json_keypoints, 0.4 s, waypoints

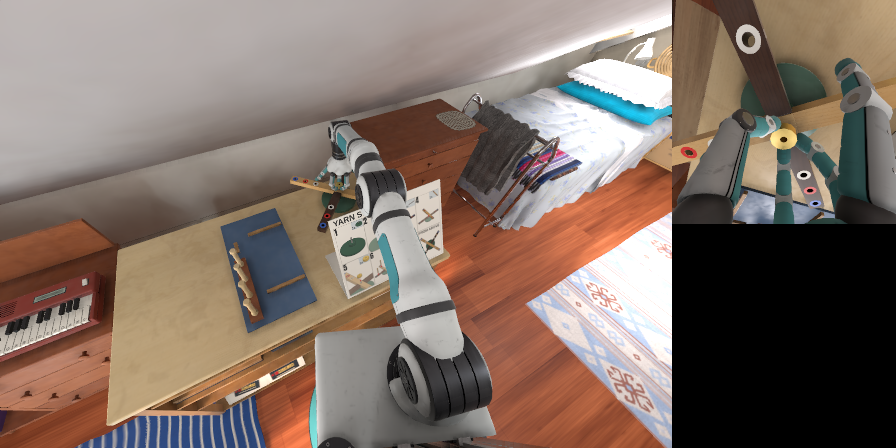R 800 104 97, 0 0 -100, -100 9 0, 25, tips 0 -20 146, 90 -29 145, 12 17 146, -13 17 146, -97 -32 142. Base. Camera 19 182 828, 61 -5 -79, -8 -100 0
{"arm": {"points": [799.8, 103.8, 217.5, 822.3, 101.7, 97.5, 777.3, 105.9, 97.5], "thumb": [0.0, -20.0, 145.9], "index": [89.5, -28.6, 145.0], "middle": [11.8, 16.6, 145.6], "ring": [-12.9, 17.3, 146.4], "little": [-97.5, -31.7, 141.7]}, "base": [0.0, 0.0, 0.000]}

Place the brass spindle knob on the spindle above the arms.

{"arm": {"points": [799.1, 104.0, 211.9, 814.7, 102.6, 91.9, 783.7, 105.5, 91.9], "thumb": [0.0, -1.0, 134.9], "index": [89.5, -28.5, 145.0], "middle": [1.5, 2.8, 136.8], "ring": [-2.1, -0.3, 135.4], "little": [-100.0, -32.4, 139.4]}, "base": [-0.2, 0.4, 0.000]}
